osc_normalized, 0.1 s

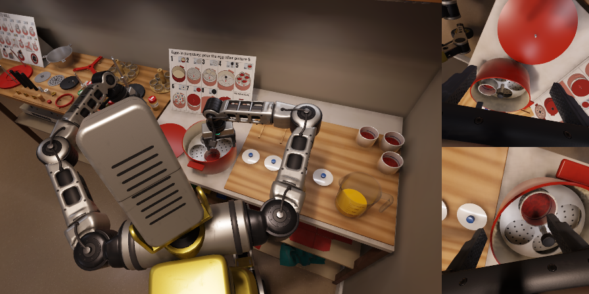R 440 -108 142, 2 0 -100, 4 100 0, 90. L 566 175 230, -6 -31 -95, 98 -18 0, 110. Base. Camera -163 -129 964, 59 2 -81, -12 -99 -12

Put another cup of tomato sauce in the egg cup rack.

[-0.034, -0.149, 0.004, 0.002, -0.009, -0.095, -0.64, 0.000, 0.000, 0.000, 0.000, 0.000, 0.000, -1.00, 0.000, 0.000, 0.000]
